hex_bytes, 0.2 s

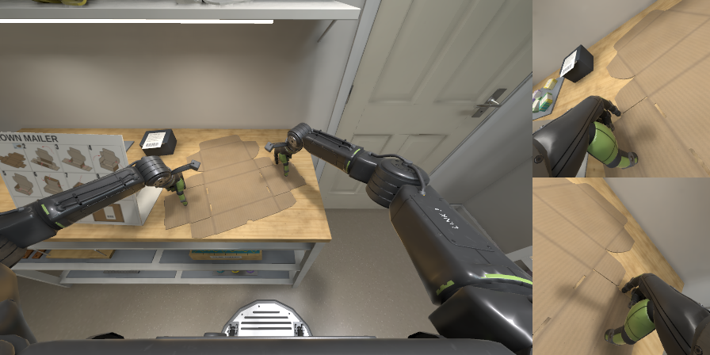R 67 543 545, 5 99 -14, -36 15 92, 50, tips 15 3 125, 15 94 125, 6 43 75, -10 40 67, -21 39 60. L -310 544 403, 6 99 -12, 37 -13 -92, 50, tips 15 -3 124, 15 -92 125, 6 -44 74, -10 -41 66, -21 -39 59. Base. Head 0 48. Camera 1424, 0 74 67, 100 0 0

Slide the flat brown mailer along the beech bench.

7A670E8218038008777FE8008008007FA7F080C80080080080080080080080080086483E8077F67E986C7BF800800800800800800800800800800800800800800800800800800800800
